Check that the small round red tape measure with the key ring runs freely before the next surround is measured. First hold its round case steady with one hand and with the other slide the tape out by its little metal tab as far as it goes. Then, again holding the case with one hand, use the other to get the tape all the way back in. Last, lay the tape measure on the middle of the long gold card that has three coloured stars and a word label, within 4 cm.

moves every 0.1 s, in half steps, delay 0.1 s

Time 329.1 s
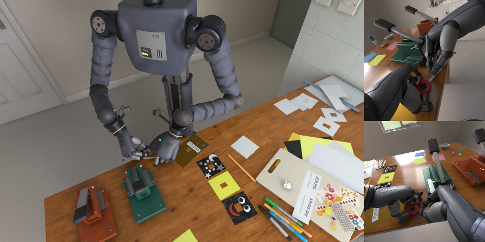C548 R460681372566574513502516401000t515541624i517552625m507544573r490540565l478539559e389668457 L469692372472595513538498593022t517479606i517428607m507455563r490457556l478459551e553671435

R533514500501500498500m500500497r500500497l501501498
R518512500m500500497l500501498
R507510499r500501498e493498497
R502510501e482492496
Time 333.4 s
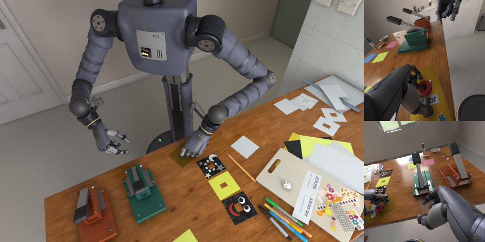C548 R438668372568572515502518402018t515525624i515570626m507544574r490540566l479539559e371658457 L498690379477595520560498580032t516486607i516421607m507457573r490460563l479461558e586649440

L495448493t499504508i499494510l500500501
L494440488t499505509l500500501
L494440484i499495507
L493448481
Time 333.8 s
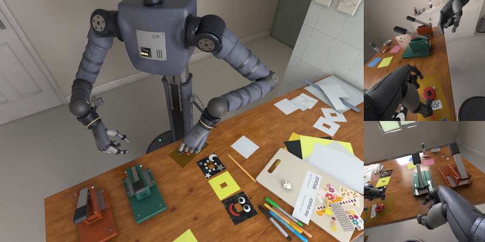C548 R438668372568572515502518402018t515525624i515570626m507544574r490540566l479539559e371658457 L497678378477595519560499580039t515490615i515416617m507457574r490460566l478461559e587647435

L493460481t500501501i500499501
L493470486
L495482491
L497492496
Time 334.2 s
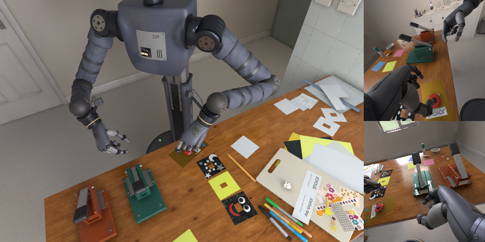C548 R438668372568572515502518402018t515525624i515570626m507544574r490540566l479539559e371658457 L496670374477595520560498580041t515491617i515414618m507457574r490460566l478461560e586646428

hold
hold
hold
hold
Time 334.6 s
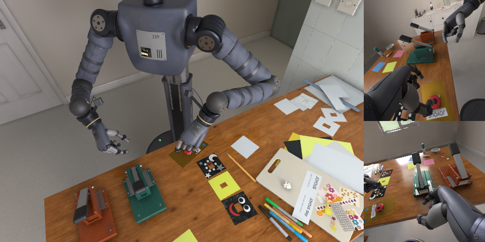C548 R438668372568572515502518402018t515525624i515570626m507544574r490540566l479539559e371658457 L496670374477595520560498580041t515491617i515414618m507457574r490460566l478461560e586646426

hold
hold
hold
hold
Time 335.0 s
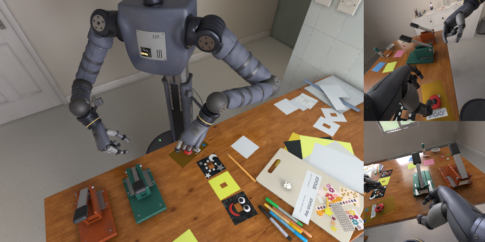C548 R438668372568572515502518402018t515525624i515570626m507544574r490540566l479539559e371658457 L495670374477595520560498580041t515491617i515414618m507457574r490460566l478461560e586646426

done
